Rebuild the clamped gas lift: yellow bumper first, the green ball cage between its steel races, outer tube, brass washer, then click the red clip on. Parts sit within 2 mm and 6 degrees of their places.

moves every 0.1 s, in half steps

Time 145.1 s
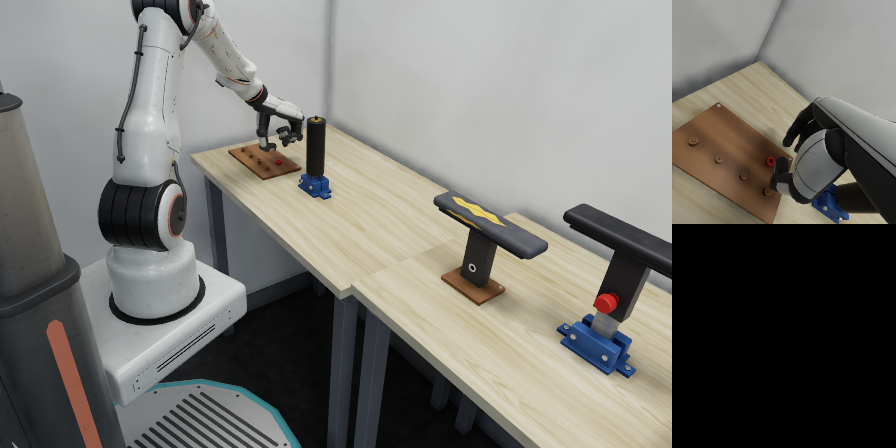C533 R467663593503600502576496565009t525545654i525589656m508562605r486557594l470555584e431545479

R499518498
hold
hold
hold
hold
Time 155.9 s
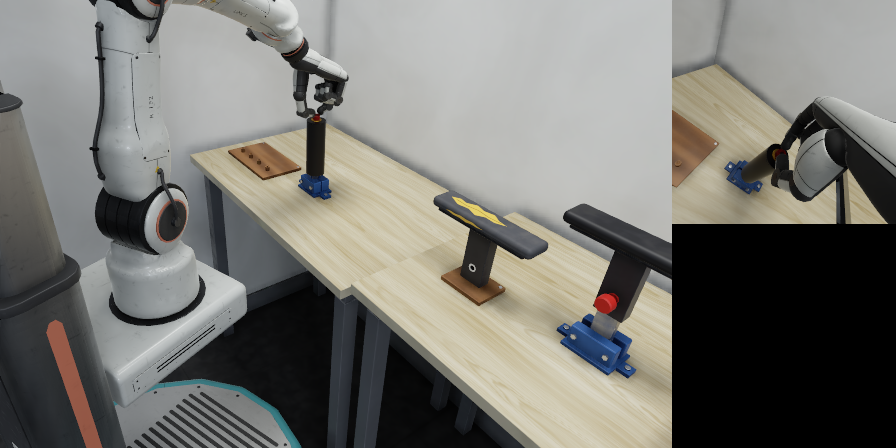C533 R494623559503600503575496566002t525550655i526582658m509564589r485561579l468560572e430531441

R499496498t500498500i500502500l501500500
Rt500497500i500503500l501500500
Rt500497500i499505500m500498507r500498506l501498505
Ri499504499m500497510r500498505l501498504
Rt500500499i500502499m500498511r501497509l501499505
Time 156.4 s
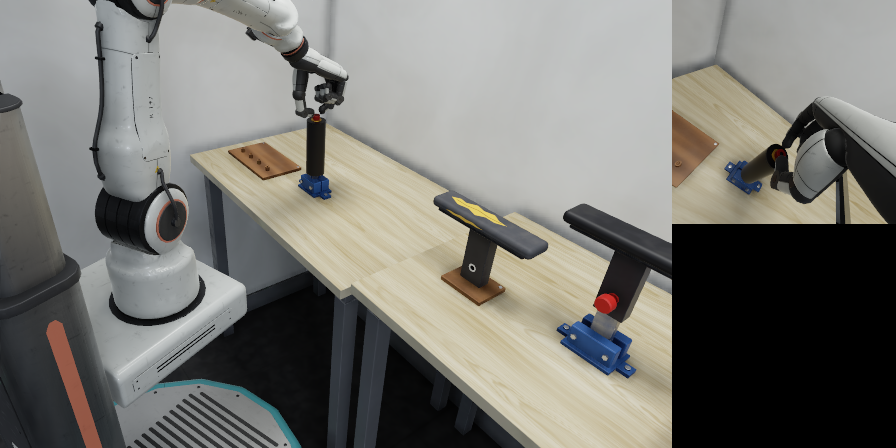C533 R494622559503600503575496566007t524546655i525587657m509562596r485559584l468558576e430531441

Rm500500508r500500506l502497505
Rm500500503r500500505l502497505
R501492497m500500503r500500503l501499505
R501482497r500500503l500500503
R499464498m500501502r500499502
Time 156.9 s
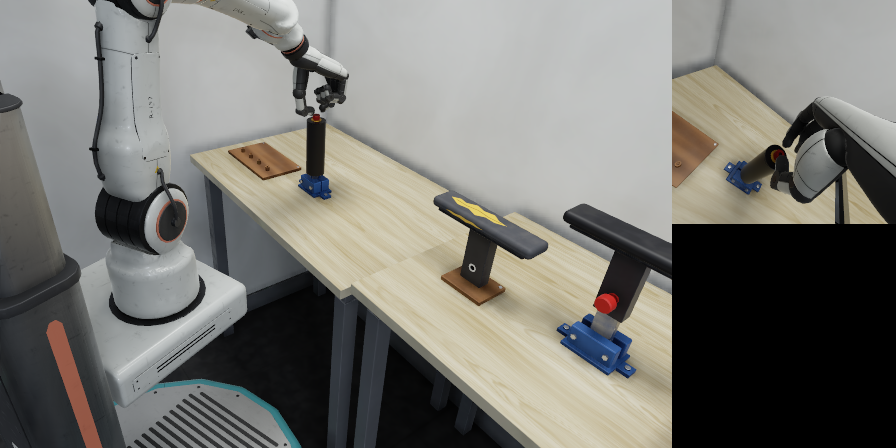C533 R494621559503600503575495566006t524547654i525587657m509561604r486558592l470555583e430531440

R499446498r500499502l500500501
R500430500
R501422497m500500501
R501426497
R499444498
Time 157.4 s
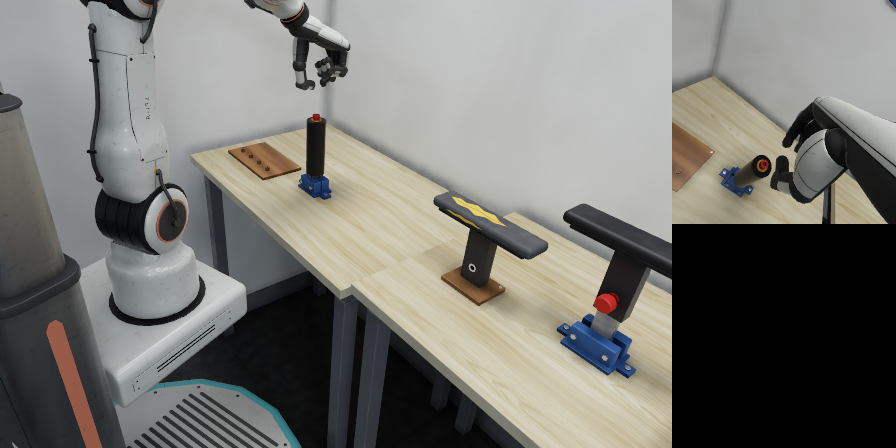C533 R494603559503600503575495566007t524547654i525587657m509562605r486557594l469555584e428531437

R500464500
hold
hold
hold
hold
